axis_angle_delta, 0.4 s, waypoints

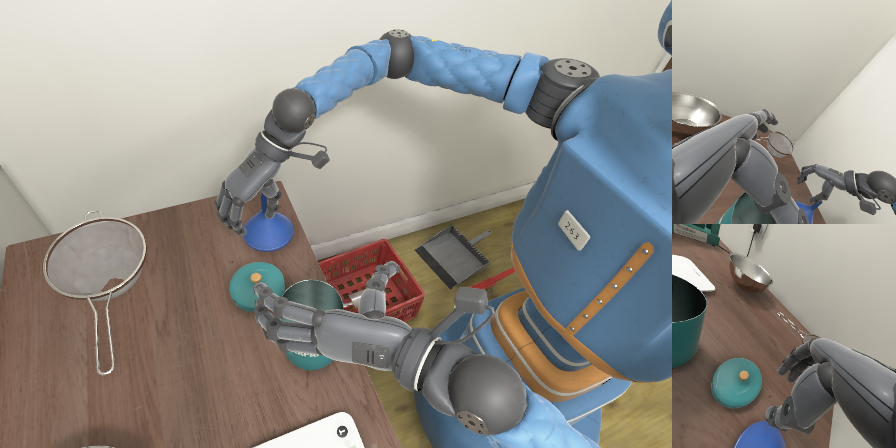R 675 -313 893, 1 -1 -100, 97 23 0, 47, tips 17 15 123, 26 79 125, 6 78 124, -15 78 121. L 636 -46 1052, -8 -96 -26, -100 9 0, 96, tips 17 37 107, 32 -130 106, 6 -131 108, -21 -131 104. Camera 749 224 1491, -27 -60 -76, -93 37 4

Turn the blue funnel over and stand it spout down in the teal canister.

right position: -2.9 -6.7 1.7; rotation: 0.18 0.13 -0.97 2.4; gripper: 4.8; thumb: 0.0 0.0 0.0; index: 0.0 0.1 0.0; middle: 0.0 0.0 0.0; ring: 0.0 0.0 0.0
left position: 0.0 0.0 0.0; thumb: 0.0 0.1 -0.1; index: 0.0 -0.1 0.1; middle: 0.0 0.1 0.0; ring: 0.0 0.0 0.0
